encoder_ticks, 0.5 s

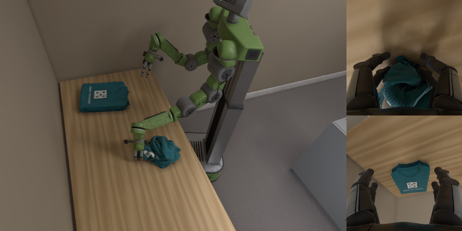R joints -9 -14 67 81 110 156 31, 518 -140 1071, 31 0 -95, 0 100 0, 126, tips 18 -74 147, 18 74 147, -18 74 147, -18 -74 147. L joints 26 8 49 28 32 -103 96, 517 415 821, 0 0 -100, 0 -100 0, 63, tips 18 42 146, 18 -37 147, -18 -38 147, -18 38 147. Torso joints 776. Base. Camera 412 1231 2100, -7 -67 -74, -100 1 8
1947,1894,2805,2966,3305,3818,2397,126,18,-74,147,18,74,147,-18,74,147,-18,-74,147,2349,2142,2608,2362,2412,880,3135,63,18,42,146,18,-37,147,-18,-38,147,-18,38,147,776,0,0,2048

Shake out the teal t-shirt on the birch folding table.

1947,1894,2805,2966,3305,3818,2397,126,18,-74,147,18,74,147,-18,74,147,-18,-74,147,2348,2142,2608,2362,2412,880,3135,45,18,32,146,18,-28,147,-18,-28,147,-18,29,147,776,0,0,2048
